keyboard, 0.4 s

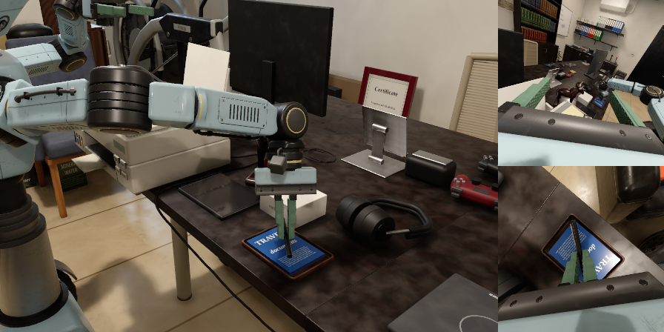R 69 462 698, 2 93 -37, -100 1 -2, 8. L -286 112 1170, 92 7 -38, -37 -9 -92, 110. Camera 509, 0 42 91, 100 0 0

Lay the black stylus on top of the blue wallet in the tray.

R> d1 f19 s2 x8
